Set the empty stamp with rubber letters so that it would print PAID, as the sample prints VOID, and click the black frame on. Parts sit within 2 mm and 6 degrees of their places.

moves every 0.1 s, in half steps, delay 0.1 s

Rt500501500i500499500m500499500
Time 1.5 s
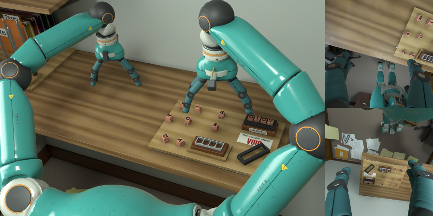C540 R517656436500600499402500520126t500425646i512574647m488574647e556630382 L444687514500600500598500480126t500575645i512426647m488426647e386644469

R507510498t500509500i500491500m500491500
R515526497t500512500i500488500m500488500
R529548494503496503500t500511500i500489500m500489500
R545568491505490507500t500508499i500490499m500490499
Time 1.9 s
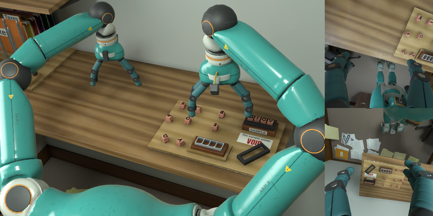C540 R520660436500600500402500520112t500435646i512564647m488564647e558631381 L444687514500600500598500480126t500575645i512426647m488426647e386644469

R555582489509480511500t500507500i500489500m500489500
R559588487514470515500t500506500i500489500m500489500
R559590487518464516500t500506500i500488500m500488500
R557592486520460517500t500507500i500489500m500489500
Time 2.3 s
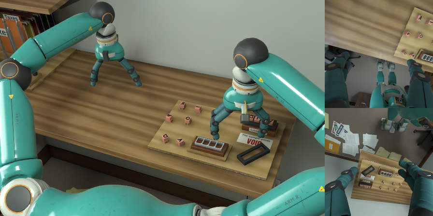C540 R530675434492600506400492506094t500442646i512553647m488553647e577648377 L444687514500600500598500480126t500575645i512426647m488426647e386644469

R557592489522458517500t500508500i500489500m500489500
R556592493525456514500t500508500i500488500m500488500e552688501
R549592508526452509500t500509500i500488500m500488500e526662491
R542594525526450504500t500509500i500488500m500488500
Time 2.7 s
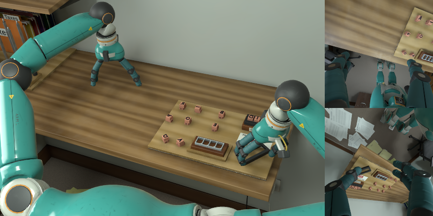C540 R541696432476595518406482472072t500451646i512540647m488540647e593686377 L444687514500600500598500480126t500575645i512426647m488426647e386645469

R523580549524450497500t500509500i500495500m500495500
R501562575521448491500t500510500i500495500m500495500
R486540583518452489500t500512500i500497500m500497500
R477520575513458488500t500504499i500495499m500495499e500444537
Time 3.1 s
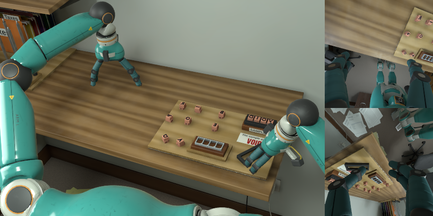C540 R546714444467592523427491432049t500463646i512529647m488529647e594705377 L444687514500600500598500480126t500575645i512426647m488426647e387645469

R474506567512462486500t500517495i500485496m500485496e498426538
R474502560509468487500t500503499i500498499m500498499e494426540
R480500551506474490500t500515497i500491498m500491498e493458547
R482496548506476490500t500497502i500507502m500507502e492504567
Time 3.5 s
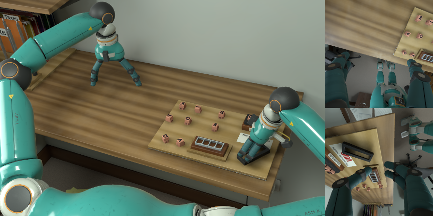C540 R541717457470593521446502416028t500475643i512520645m488520645e594691385 L444687514499600500598500480126t500575645i512426647m488426647e387644469

R482498545504476490500e489528580
R479498548503474487500e482532588
R468498567503464481500e465524613
R458500588501452477500e448502630
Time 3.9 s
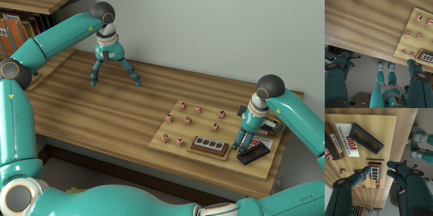C540 R536716469475595518468509406036t500473645i512526647m488526647e591695402 L444687514499600500598501480126t500575645i512426647m488426647e387644469

R453500600498446475500e438472624
R452500601497444473500e429454613
R453496600497446476500e421444601
R453498600494450479500e414440587
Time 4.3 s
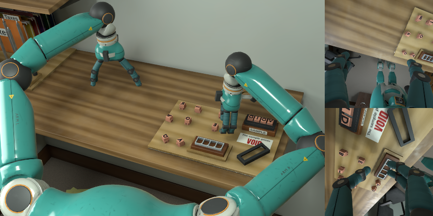C540 R526716490488599507510509401037t500472645i512527647m488527647e577691429 L444687514499600500598501480126t500575645i512426647m488426647e387645469

R455500598494454482500e405440579
R455498601495454485500e394440570
R459500597496460489500e390458563
R460500592498466493500e385476554
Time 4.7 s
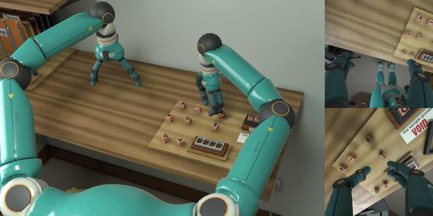C540 R516716511500600499545499410037t500472645i512527647m488527647e556678447 L444687514499600500598500480126t500575645i512426647m488426647e386644469

R467512577498472496500e393496544
R471522567501476498500
R477534554503482500500
R485532535503488500500
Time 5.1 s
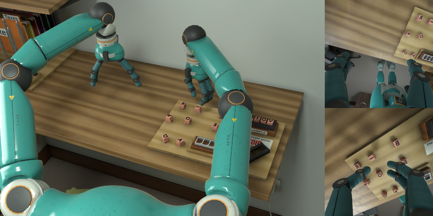C540 R510719526503600497561496421037t500472645i512527647m488527647e531676458 L444688514499600500598501480126t500575645i512426647m488426647e387645469

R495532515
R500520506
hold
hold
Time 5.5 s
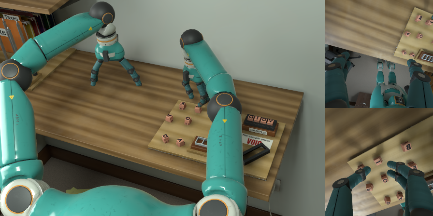C540 R508724531503600499565497424037t500472645i512527647m488527647e524679460 L444687514499600500598500480126t500575645i512426647m488426647e387645469

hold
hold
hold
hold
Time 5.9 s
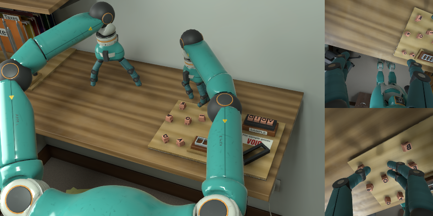C540 R508724531503600499565497424037t500472645i512527647m488527647e524679460 L444687514500600500598500480126t500575645i512426647m488426647e387645469

hold
R501500490500494500500
R503500481499488502500
R506500478499490502500
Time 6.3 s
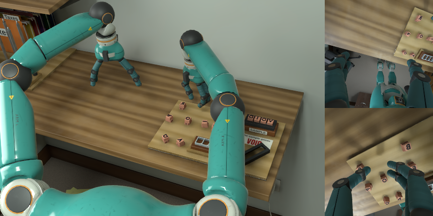C540 R508724529503600499567497426037t500472645i512527647m488527647e526679460 L444687514500600500598500480126t500575645i512426647m488426647e387645469

R503500481500494500500
R501500490
R500500497
hold
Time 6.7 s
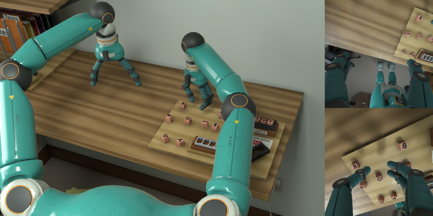C540 R508724526503600499570497429037t500472645i512527647m488527647e533679458 L444687514500600500598500480126t500575645i512426647m488426647e387645469

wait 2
R502486491500514500500
R504474483499534502500
R507476474499562502500
R508488470500588500500
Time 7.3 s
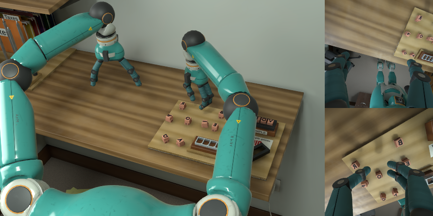C540 R509722524503600498561497421037t500472645i512527647m488527647e535677457 L444687514500600500598500480126t500575645i512426647m488426647e387645469

R508496470500600500500
R508500470499602502500
R508504470496602502500
R508510470497598500500
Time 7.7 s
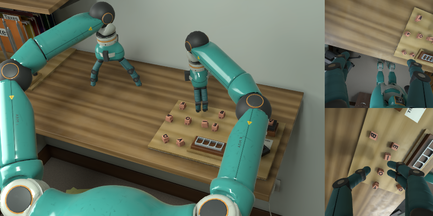C540 R510720519501600498504497400037t500472645i512527647m488527647e543677454 L444687514500600500598500480126t500575645i512426647m488426647e387645469

R507520474499570502500
R506524481499540502500
R502518491
R501506498500504500500
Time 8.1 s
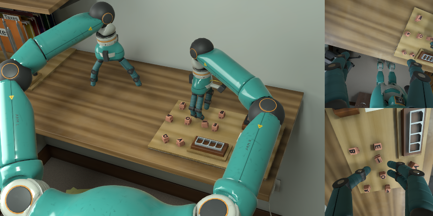C540 R512723512499600497447496415037t500472645i512527647m488527647e551678451 L444687514500600500598500480126t500575645i512426647m488426647e387645469

hold
hold
R500500500
hold
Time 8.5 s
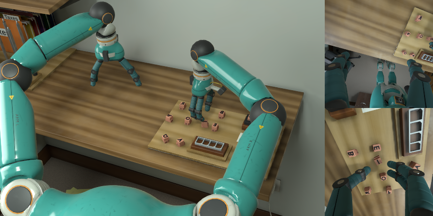C540 R512724512499600496443496418037t500472645i512527647m488527647e551679451 L444687514500600500598500480126t500575645i512426647m488426647e387645469

hold
R500520500t500508500i500491500m500491500
R500538500500502497500t500511500i500488500m500488500
R502542501t500511500i500488500m500488500
R499534502t500502499i500498499m500498499
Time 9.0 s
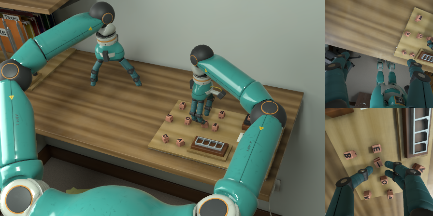C540 R512730512500600496443497418022t500480645i512519647m488519647e551681451 L444687514500600500598500480126t500575645i512426647m488426647e387645469

R500524500t500507498i500494498m500494498
R500514500t500501500i500499500m500499500
Rt500506499i500494499m500494499
Rt500510496i500490497m500492497
